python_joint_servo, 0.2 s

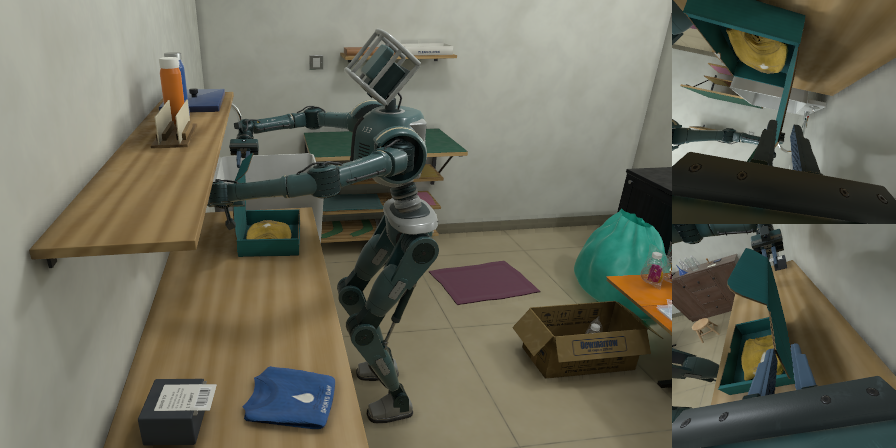R joints 81 53 -84 72 -33 68 -82, 558 -204 240, 8 88 -46, 100 -9 1, 21. L joints 90 37 -101 50 -20 80 -94, 587 172 235, -8 -88 -47, 100 -9 0, 20. Torso joints 406. Base. Camera 467 1747 866, -13 -90 -42, -99 14 0
right.servo_j([1.415, 0.923, -1.463, 1.249, -0.583, 1.182, -1.424])
right.gripper.move(0.021)
left.servo_j([1.564, 0.645, -1.758, 0.871, -0.351, 1.391, -1.643])
left.gripper.move(0.020)
torso.move(0.406)
base.move(0.000, 0.000, 0.000)

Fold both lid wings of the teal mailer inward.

right.servo_j([1.422, 0.903, -1.477, 1.263, -0.612, 1.156, -1.392])
left.servo_j([1.569, 0.636, -1.767, 0.905, -0.372, 1.350, -1.621])
